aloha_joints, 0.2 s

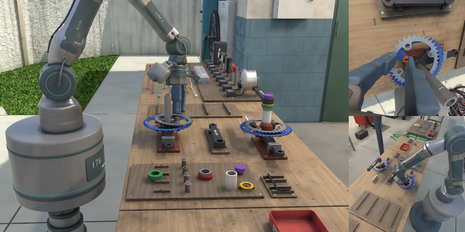R joints -34 21 120 -19 46 -125, 419 189 86, 5 -24 -97, -14 -96 23, 25. Torso joints 159. Base. Camera 756 -1114 513, -25 92 -32, 97 26 0
[-0.587, 0.360, 2.092, -0.323, 0.808, -2.182, 0.27, 0.159, 0.000, 0.000, 0.000]

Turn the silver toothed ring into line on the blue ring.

[-0.657, 0.432, 1.991, -0.326, 0.978, -2.189, 0.27, 0.159, 0.000, 0.000, 0.000]
